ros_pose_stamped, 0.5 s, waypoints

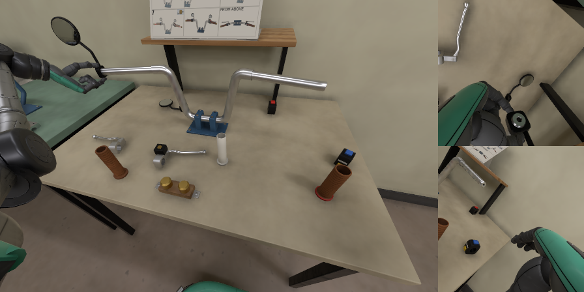R 399 -418 217, 44 16 -88, 83 30 47, 96, tips 15 -12 123, 21 106 124, 4 106 125, -13 107 122, -28 104 102. L 641 600 253, 89 -46 2, -3 0 100, 20, tips 15 -22 124, 15 -69 125, 7 -45 63, -10 -43 55, -22 -42 50. Base. Head 14 34. Camera 168 22 459, 68 20 -71, 24 -97 -5
right_pose: {position: {x: 0.3990, y: -0.4184, z: 0.2168}, orientation: {x: 0.558, y: 0.794, z: 0.198, w: 0.140}}
right_gripper: {position: 0.0960}
right_thumb: {thumb_x: 0.0150, thumb_y: -0.0120, thumb_z: 0.1231}
right_index: {index_x: 0.0211, index_y: 0.1056, index_z: 0.1242}
right_middle: {middle_x: 0.0039, middle_y: 0.1063, middle_z: 0.1253}
right_ring: {ring_x: -0.0125, ring_y: 0.1067, ring_z: 0.1216}
right_little: {little_x: -0.0281, little_y: 0.1044, little_z: 0.1022}
left_pose: {position: {x: 0.6413, y: 0.6005, z: 0.2534}, orientation: {x: 0.599, y: 0.361, z: 0.377, w: 0.607}}
left_gripper: {position: 0.0199}
left_thumb: {thumb_x: 0.0155, thumb_y: -0.0220, thumb_z: 0.1240}
left_index: {index_x: 0.0145, index_y: -0.0688, index_z: 0.1251}
left_middle: {middle_x: 0.0068, middle_y: -0.0450, middle_z: 0.0630}
left_ring: {ring_x: -0.0104, ring_y: -0.0434, ring_z: 0.0555}
left_little: {little_x: -0.0220, little_y: -0.0419, little_z: 0.0505}
base: {forward: 0.0000, left: 0.0000, turn_left: 0.000}
head: {pan: 0.249, tilt: 0.602}

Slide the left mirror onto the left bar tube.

right_pose: {position: {x: 0.3989, y: -0.4187, z: 0.2167}, orientation: {x: 0.558, y: 0.794, z: 0.198, w: 0.140}}
left_pose: {position: {x: 0.6442, y: 0.5888, z: 0.2534}, orientation: {x: 0.602, y: 0.362, z: 0.377, w: 0.604}}
left_gripper: {position: 0.0043}
left_thumb: {thumb_x: 0.0161, thumb_y: -0.0474, thumb_z: 0.1170}
left_index: {index_x: 0.0193, index_y: -0.0428, index_z: 0.1163}
left_middle: {middle_x: 0.0068, middle_y: -0.0451, middle_z: 0.0630}
left_ring: {ring_x: -0.0106, ring_y: -0.0437, ring_z: 0.0553}
left_little: {little_x: -0.0216, little_y: -0.0419, little_z: 0.0504}
